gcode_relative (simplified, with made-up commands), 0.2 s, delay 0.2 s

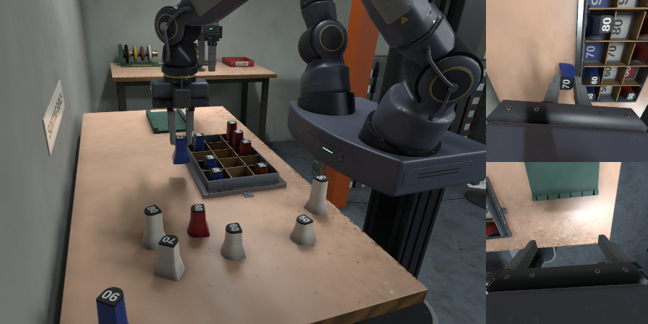R 341 -401 182, 0 0 -100, -1 -100 0, 110. L 503 -11 93, 0 0 -100, -100 10 0, 23. Base. Camera 643 700 364, -34 -85 -41, -93 35 5

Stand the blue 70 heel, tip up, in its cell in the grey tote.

T2 G91 G1 X-18.0 Y-9.3 Z-1.6 A0.2 B0.3 C1.7 S0.4
